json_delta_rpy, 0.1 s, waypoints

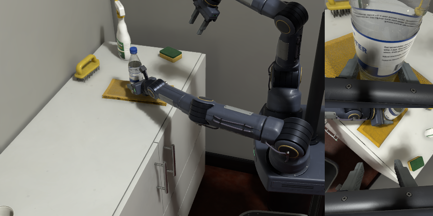R 439 -266 358, 46 -8 -89, 56 -75 36, 56. L 727 -288 45, 61 -70 -37, -75 -66 0, 60. Camera 271 1409 1192, 16 -79 -60, -99 -16 -5

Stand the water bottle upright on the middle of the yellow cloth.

{"right": {"position": {"x": 0.8, "y": 0.6, "z": 0.5}}, "left": {"position": {"x": -0.1, "y": -0.3, "z": -0.9}, "rotation": {"roll": 0.1, "pitch": 0.2, "yaw": 0.1}, "grip": 0.86}}
